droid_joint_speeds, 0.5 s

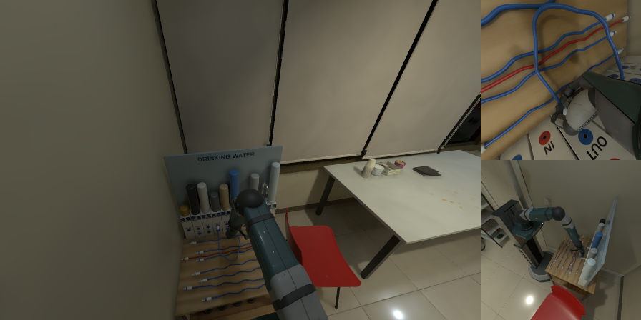R joints -9 70 88 -1 -98, 634 58 829, 47 -53 -71, 0 80 -60, 0, tips 18 35 105, 19 52 107, 6 45 64. Torso joints 802. Camera 27 156 1775, 83 -16 -54, -19 -98 0

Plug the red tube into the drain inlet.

[0.00, 0.00, 0.00, 0.00, 0.00, 0.86, -0.002, -0.016, 0.002, -0.002, 0.022, 0.004, 0.000, -0.001, 0.017, 0.000]
